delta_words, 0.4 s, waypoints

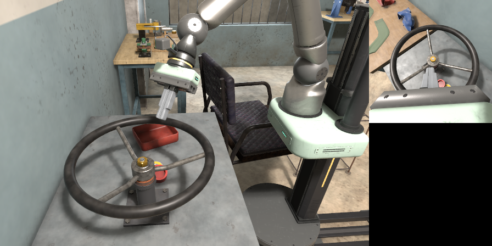R -54 319 538, -33 77 -54, -85 0 52, 0. Base. Camera 589, 0 54 84, 100 0 0

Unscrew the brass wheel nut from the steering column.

R left 20 down 6 near 25 tipaway 13 ccw 9 tipright 1 open 40 B500500500
